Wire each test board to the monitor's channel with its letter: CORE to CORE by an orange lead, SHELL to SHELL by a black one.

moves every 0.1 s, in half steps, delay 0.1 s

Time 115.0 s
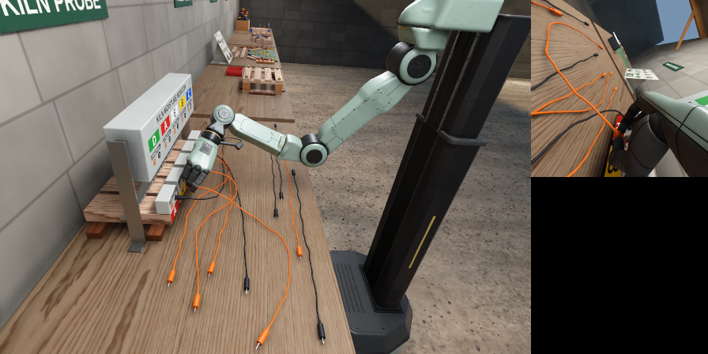C533 R452640441456588483501481402001t523541629i525568630m508554576r487552567e553619482

R490498502
R486500500i501493497
R484500500
R486500500
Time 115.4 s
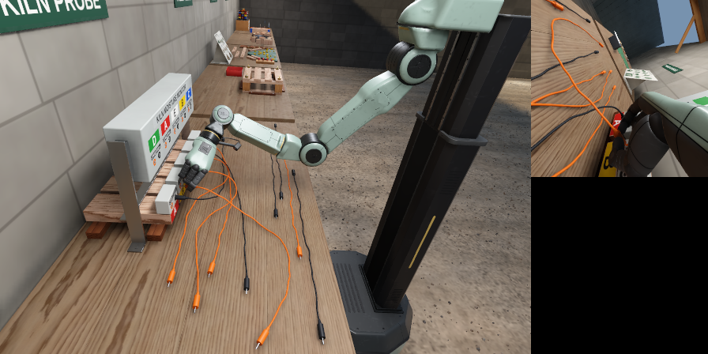C533 R449639442453587482503481402001t523541629i525568630m508554576r487552568e553618482

hold
hold
Rt500507497
hold
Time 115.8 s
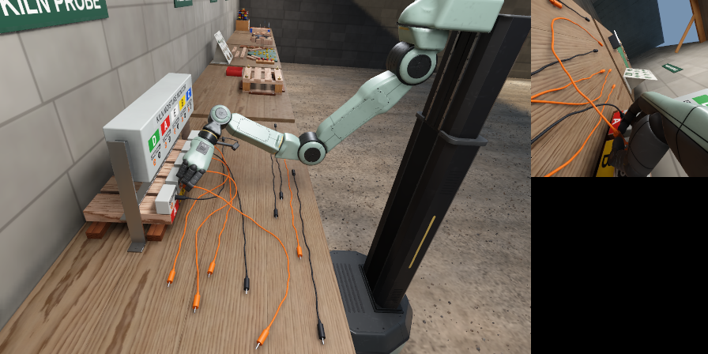C533 R448639442453587482503481402001t523541629i525568631m508554576r487552568e551617482

hold
R498500500t501510496i502491495
Rt501512494i502489493
R496498500t501514494i502487493
Rt501516492i503485491
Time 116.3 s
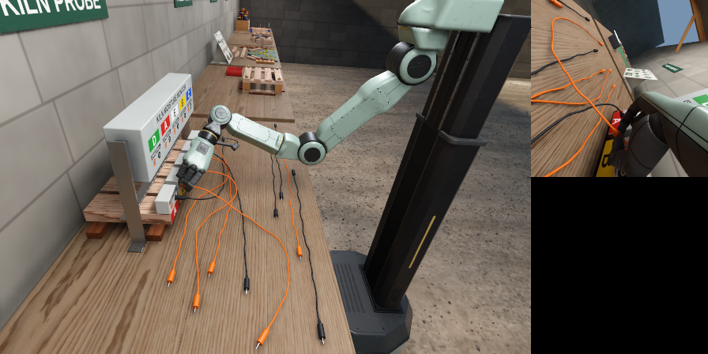C533 R448639442453587482503481402001t524541629i525568630m508554576r487552568e551617482

R496500502t501519490i503483489
Rt501521488i504481487
R494498502t502524486i505479485
R492498500t502526485i504477484
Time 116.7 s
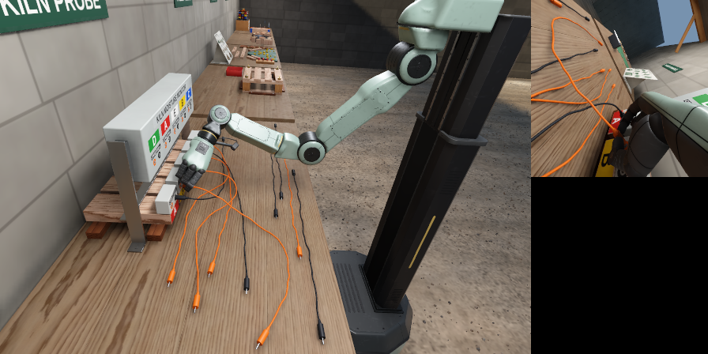C533 R447639442453587482503481402001t524541629i526568630m508554576r487552568e551617482

R492500500
R490500500
Rt502526484
hold
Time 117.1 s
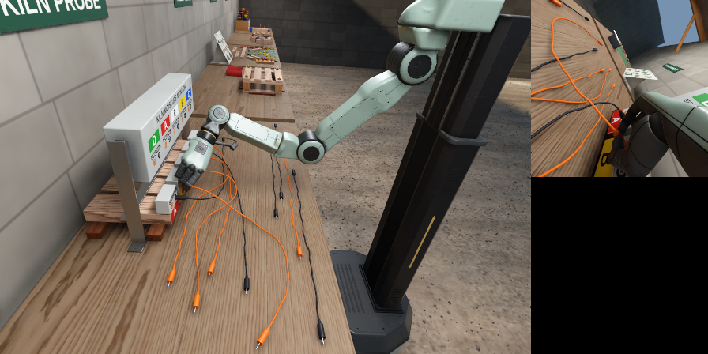C533 R446639441453587482503481402001t524541630i524568630m508554576r487552568e550616482

hold
R492500504t501514493i503487493
Rt500501500i500499500
R492502502t500499500i499500500
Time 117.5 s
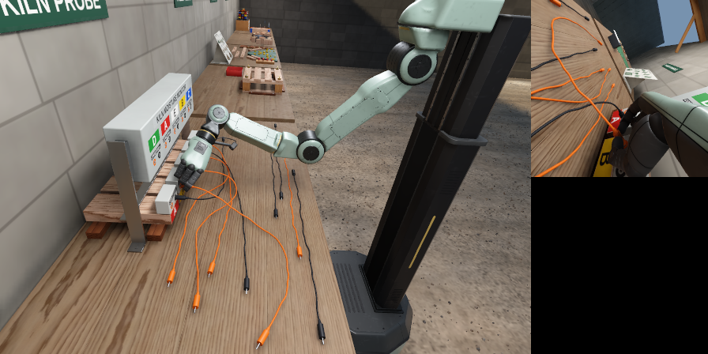C533 R446639442453587482503481402000t525541630i526568631m508554576r487552568e550616482

R496504500i498501500
R510506498t499498500i499501500
R526506499t498505497i501497498m500499513r500497512
R532506499t499514493i502488494m500499511r500497509
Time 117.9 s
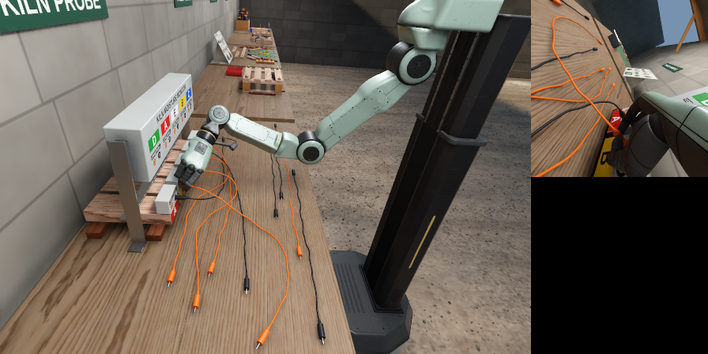C533 R447640442453586482503481402003t524539630i524570631m508554576r487552568e550616482

R526504501t501519491i503484492m500500504r500499503
R514504500t502512495i502489495m500500496
R504500500500500500500t502509496m500500496
Rt502511495i502490495m500500496r500501497
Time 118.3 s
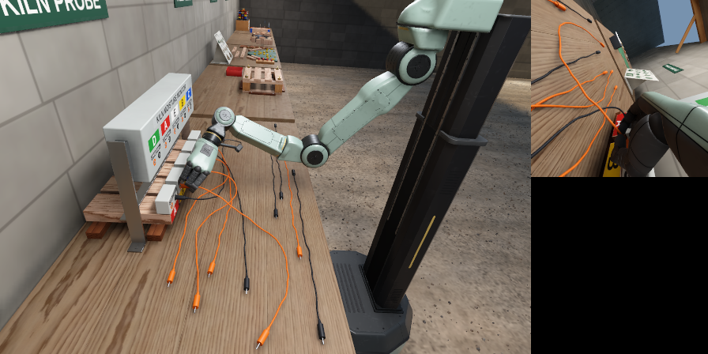C533 R451641442453586482503481402000t522546627i525565629m508553582r487550573e554620482

R502498498t502514493i502488493m500500496r500501497
R496498498t503516491i503485491r500501497
R492498500t503518490i502483489m500501497r500501497
R488498500t503519489i499483489r500501497
